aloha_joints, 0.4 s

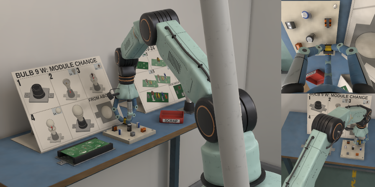R joints 46 47 67 8 59 2, 418 -452 43, 0 0 -100, 62 -78 0, 20, tips 0 -17 146, 16 9 146, -16 9 146. Torso joints 215. Camera -195 1038 607, 34 -90 -27, -94 -35 0
[0.798, 0.828, 1.173, 0.146, 1.021, 0.030, 0.14, 0.000, -0.017, 0.146, 0.016, 0.009, 0.146, -0.016, 0.009, 0.146, 0.215]

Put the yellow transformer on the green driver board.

[0.795, 0.785, 1.179, 0.145, 1.063, -0.046, 0.04, 0.000, -0.009, 0.143, 0.006, 0.004, 0.141, -0.006, 0.004, 0.141, 0.215]
